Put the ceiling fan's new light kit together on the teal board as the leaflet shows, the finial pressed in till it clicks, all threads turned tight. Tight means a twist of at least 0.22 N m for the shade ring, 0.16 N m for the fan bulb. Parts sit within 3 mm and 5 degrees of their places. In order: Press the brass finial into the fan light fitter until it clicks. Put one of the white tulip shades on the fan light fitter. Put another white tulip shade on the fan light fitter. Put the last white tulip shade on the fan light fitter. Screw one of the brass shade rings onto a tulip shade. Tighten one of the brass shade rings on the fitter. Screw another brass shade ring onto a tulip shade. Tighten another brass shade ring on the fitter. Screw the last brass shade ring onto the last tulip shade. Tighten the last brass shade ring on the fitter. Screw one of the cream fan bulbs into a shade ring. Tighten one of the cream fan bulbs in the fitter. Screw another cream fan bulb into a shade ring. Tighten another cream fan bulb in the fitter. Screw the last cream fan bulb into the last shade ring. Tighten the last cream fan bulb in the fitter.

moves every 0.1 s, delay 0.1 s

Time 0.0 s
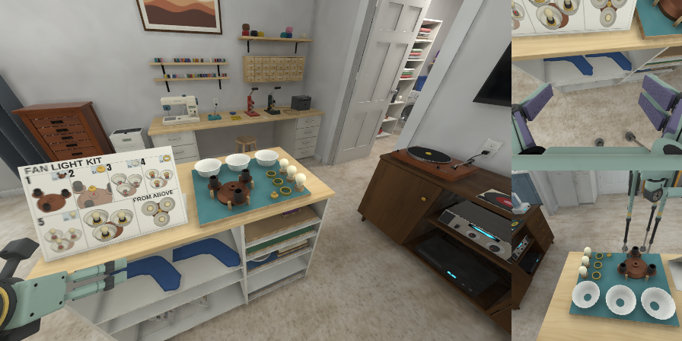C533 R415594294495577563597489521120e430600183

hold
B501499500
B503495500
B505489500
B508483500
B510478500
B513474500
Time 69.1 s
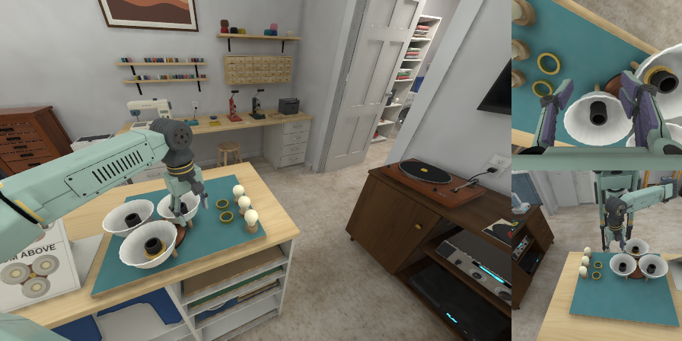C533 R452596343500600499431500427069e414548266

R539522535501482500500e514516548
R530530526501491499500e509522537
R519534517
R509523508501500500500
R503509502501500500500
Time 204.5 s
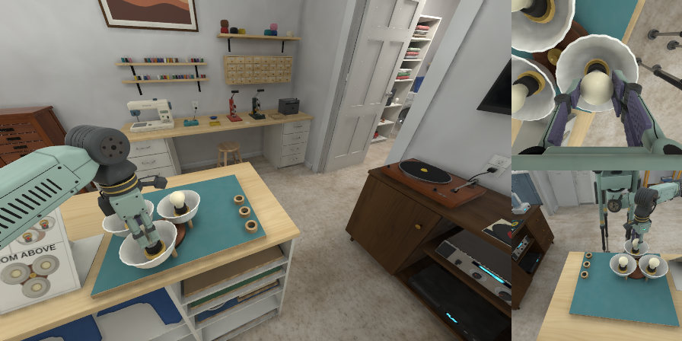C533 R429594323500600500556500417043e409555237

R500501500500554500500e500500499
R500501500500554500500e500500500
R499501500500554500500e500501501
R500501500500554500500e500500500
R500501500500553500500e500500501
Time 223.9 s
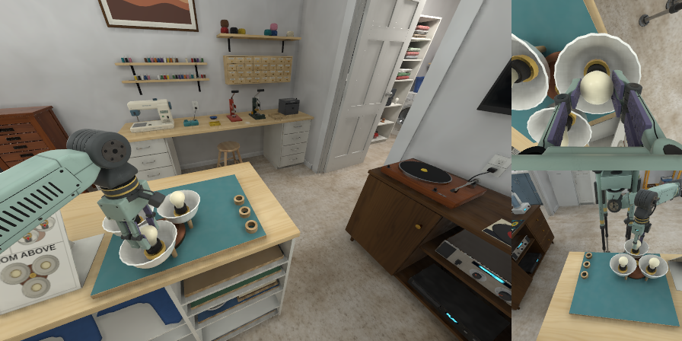C533 R429595322500600500480500402044e409555237

R500500500500555500500e500500502
R500500500500554500500e501497500
R500500500500550500500
R500500500500532500500
R500500500500512500500
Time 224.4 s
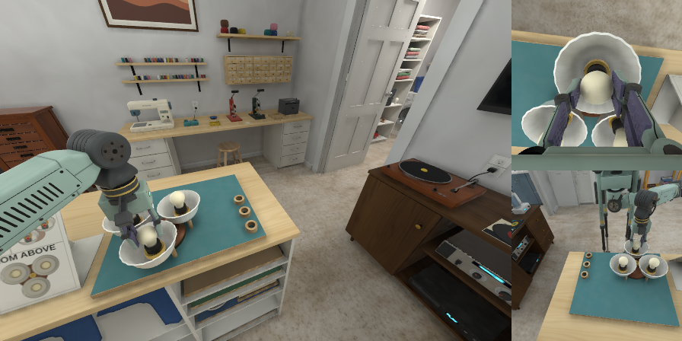C533 R429596322500600500409500458045e409556237

hold
R500500500500502500500
hold
R500500500500502500511
hold
hold
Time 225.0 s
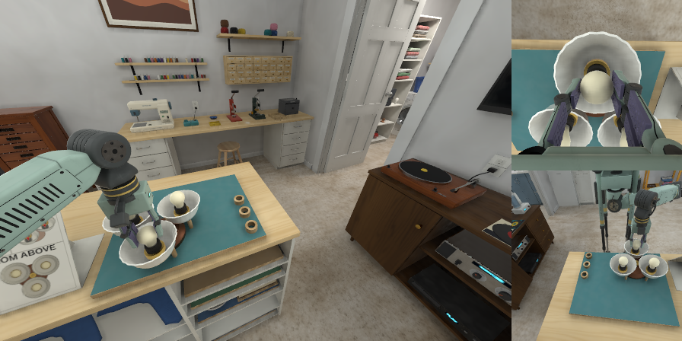C533 R429596323500600500407500462044e408558237

hold
hold
hold
R500483500500487500500
R500467500501476501500
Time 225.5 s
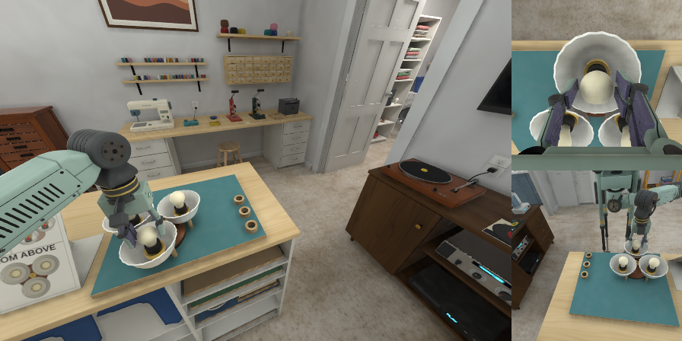C533 R429595322500600500408500462055e408558238

R500466500507475505500e512471488
R499475501513478509534
R498478501517480510500
R499478502519480510500e505497476
R499479502520480509500e500507481
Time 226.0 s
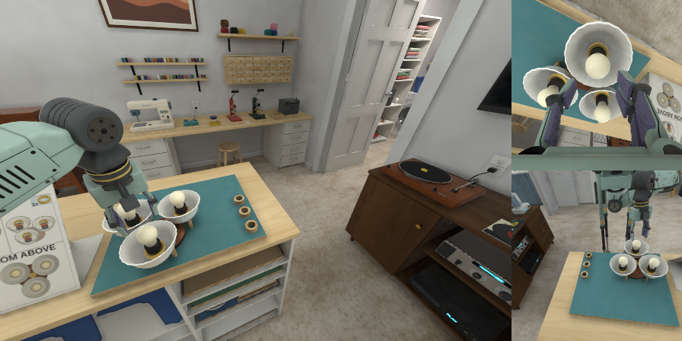C533 R428580323487598515430502429060e414546230

R499479501521481508500e502505480
R498480501520483506500
R499483501517487504500
R500490501510492502500
hold
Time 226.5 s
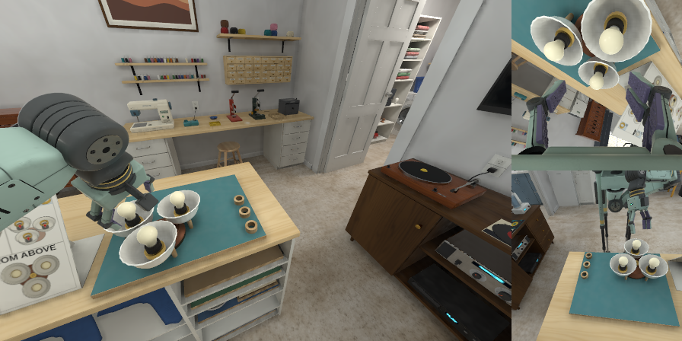C533 R428569324465584542456525414089e415547220

hold
R500501500500501500500
hold
hold
hold
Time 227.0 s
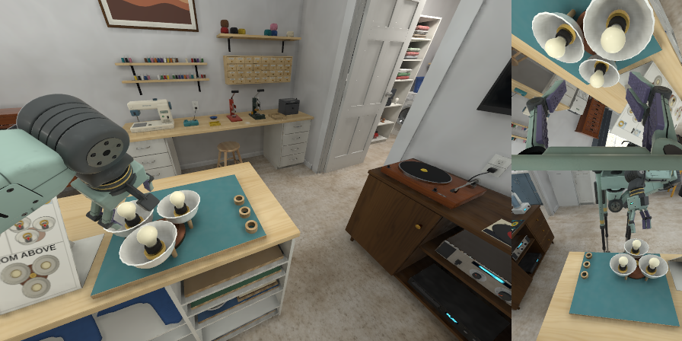C533 R428569324464583543456525414089e416547219

hold
hold
hold
hold
hold
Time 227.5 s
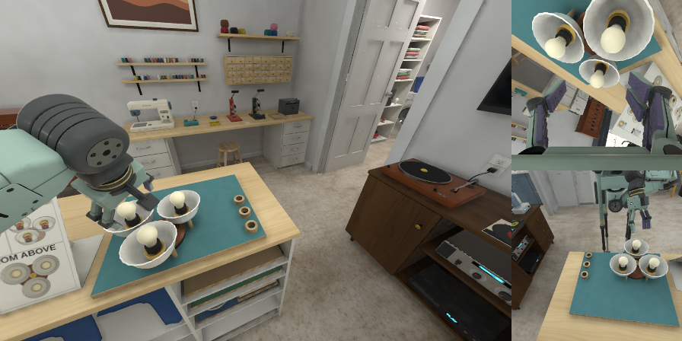C533 R428569324464583543456525414089e416547219

hold
hold
hold
hold
hold
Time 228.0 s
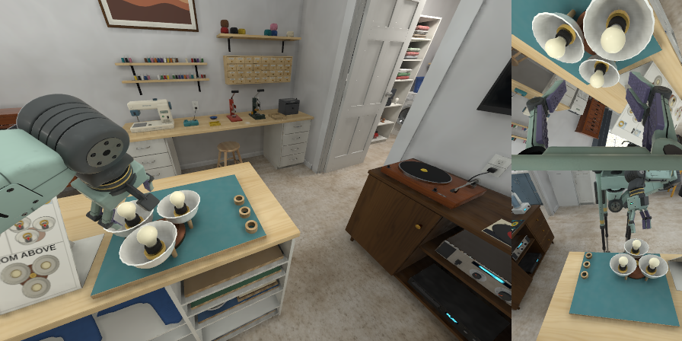C533 R428569324464583543456525414089e416547219

done
